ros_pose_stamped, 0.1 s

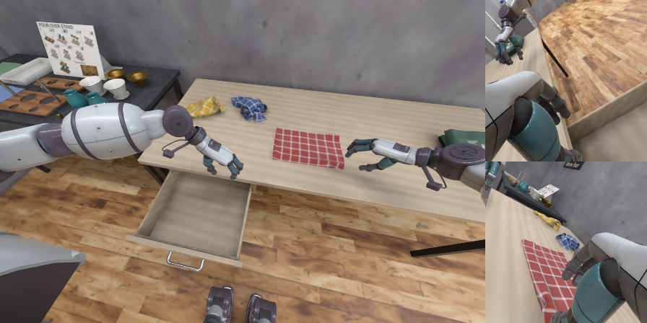R 660 -367 901, 22 33 -92, 49 77 40, 55, tips 21 20 153, 30 96 155, 6 96 155. L 495 153 900, -1 -3 -100, 0 100 -3, 55, tips 21 -20 153, 30 -96 155, 6 -96 154. Base. Head 11 54. Camera 185 15 1436, 57 12 -81, 20 -98 0
right_pose: {position: {x: 0.6602, y: -0.3672, z: 0.9015}, orientation: {x: 0.275, y: 0.940, z: 0.194, w: 0.060}}
right_gripper: {position: 0.0551}
right_thumb: {thumb_x: 0.0208, thumb_y: 0.0202, thumb_z: 0.1532}
right_index: {index_x: 0.0300, index_y: 0.0955, index_z: 0.1546}
right_middle: {middle_x: 0.0057, middle_y: 0.0959, middle_z: 0.1547}
left_pose: {position: {x: 0.4949, y: 0.1533, z: 0.9003}, orientation: {x: 0.000, y: -1.000, z: 0.017, w: 0.005}}
left_gripper: {position: 0.0553}
left_thumb: {thumb_x: 0.0213, thumb_y: -0.0203, thumb_z: 0.1532}
left_index: {index_x: 0.0304, index_y: -0.0960, index_z: 0.1546}
left_middle: {middle_x: 0.0058, middle_y: -0.0961, middle_z: 0.1545}
base: {forward: 0.0000, left: 0.0000, turn_left: 0.000}
head: {pan: 0.199, tilt: 0.948}

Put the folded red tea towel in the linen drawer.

right_pose: {position: {x: 0.6639, y: -0.3587, z: 0.9006}, orientation: {x: 0.250, y: 0.951, z: 0.175, w: 0.054}}
right_gripper: {position: 0.0554}
right_thumb: {thumb_x: 0.0209, thumb_y: 0.0207, thumb_z: 0.1532}
right_index: {index_x: 0.0299, index_y: 0.0953, index_z: 0.1545}
right_middle: {middle_x: 0.0058, middle_y: 0.0954, middle_z: 0.1546}
left_pose: {position: {x: 0.5359, y: 0.1332, z: 0.9040}, orientation: {x: 0.001, y: -1.000, z: 0.017, w: 0.001}}
left_gripper: {position: 0.0557}
left_thumb: {thumb_x: 0.0214, thumb_y: -0.0211, thumb_z: 0.1532}
left_middle: {middle_x: 0.0058, middle_y: -0.0953, middle_z: 0.1544}
base: {forward: -0.0001, left: 0.0000, turn_left: 0.000}
head: {pan: 0.198, tilt: 0.947}
